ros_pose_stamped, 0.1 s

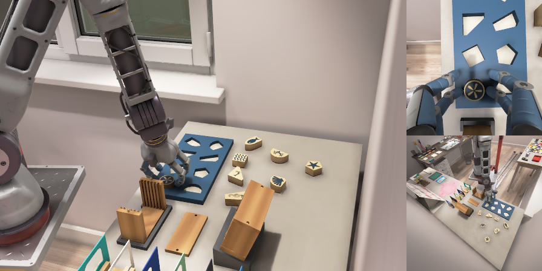R 617 236 36, 7 30 -95, 97 -24 0, 52, tips 18 -34 146, 18 34 146, -18 31 146, -18 -31 146. Base. Camera 847 -755 785, -11 84 -53, 99 9 -6
pose: {position: {x: 0.6173, y: 0.2356, z: 0.0365}, orientation: {x: -0.777, y: -0.610, z: -0.121, w: 0.097}}
gripper: {position: 0.0518}
thumb: {thumb_x: 0.0184, thumb_y: -0.0340, thumb_z: 0.1464}
index: {index_x: 0.0184, index_y: 0.0339, index_z: 0.1464}
middle: {middle_x: -0.0184, middle_y: 0.0307, middle_z: 0.1460}
ring: {ring_x: -0.0184, ring_y: -0.0308, ring_z: 0.1460}
base: {forward: 0.0000, left: 0.0000, turn_left: 0.000}

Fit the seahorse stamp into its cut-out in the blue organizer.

gripper: {position: 0.0524}
thumb: {thumb_x: 0.0184, thumb_y: -0.0343, thumb_z: 0.1464}
index: {index_x: 0.0184, index_y: 0.0336, index_z: 0.1464}
middle: {middle_x: -0.0184, middle_y: 0.0331, middle_z: 0.1463}
ring: {ring_x: -0.0184, ring_y: -0.0341, ring_z: 0.1468}
